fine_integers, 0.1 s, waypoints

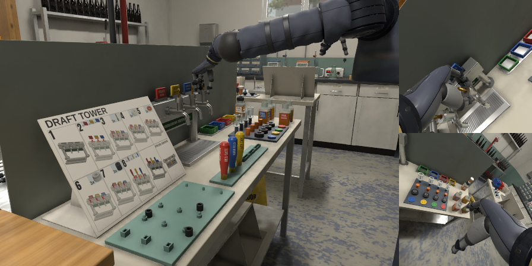R 420 -379 1226, 0 0 -100, 100 0 0, 96, tips 15 -12 123, 21 106 124, 4 106 125, -13 107 122, -28 104 102. L 699 189 1070, 0 0 -100, -99 -16 0, 23, tips 15 -26 124, 24 -63 125, 6 -66 125, -10 -41 58, -21 -40 53. Base. Camera -282 1060 1233, 73 -63 -26, -65 -76 0
41985,-37924,122645,-22205,-22211,-5,9600,1495,-1204,12306,2111,10564,12424,395,10632,12533,-1254,10668,12163,-2815,10436,10223,69852,18930,107014,-23896,20388,80,2346,1540,-2600,12381,2404,-6292,12500,594,-6601,12539,-953,-4100,5768,-2115,-3992,5252,0,0,0

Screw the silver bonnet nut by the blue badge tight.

41993,-37898,122638,-22211,-22211,5,9600,1492,-1200,12307,2112,10562,12425,393,10631,12533,-1256,10666,12164,-2816,10434,10224,69837,18953,107062,-17034,26359,-46,851,1511,-4001,12005,2232,-5550,12302,586,-5773,12277,-955,-4140,5667,-2093,-4027,5185,-2,7,3
